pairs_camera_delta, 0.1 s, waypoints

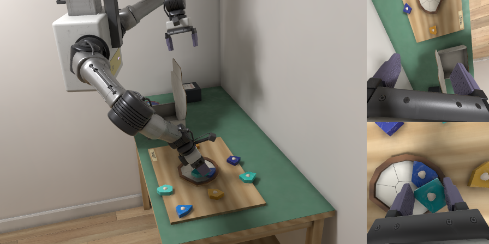R 70 169 1452, 52 68 51, 29 42 -86, 56. L -2 -309 1548, 18 96 21, -95 11 31, 94. Base. Camera 877, -5 -89 -45

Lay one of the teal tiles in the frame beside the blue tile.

R: position x=+0 y=+4 z=+0 rotation rx=+0.0 ry=+0.2 rz=+0.2 grip=-8 | L: position x=-1 y=+1 z=+0 | base forward=+0 left=+0 turn_left=+0.0
